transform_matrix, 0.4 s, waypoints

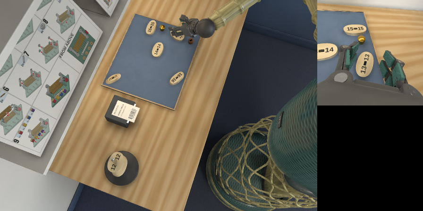R 699 -466 78, 63 -34 -70, -48 -88 0, 68. Base. Camera 527 401 1369, 10 -31 -95, -95 -30 0
matrix: 0.613 -0.482 0.626 0.699 -0.339 -0.876 -0.342 -0.466 0.714 -0.003 -0.700 0.078; gripper: 0.068
base: 0.000 0.000 0.000

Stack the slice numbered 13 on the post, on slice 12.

matrix: 0.610 -0.489 0.623 0.700 -0.344 -0.872 -0.347 -0.461 0.713 -0.003 -0.701 0.039
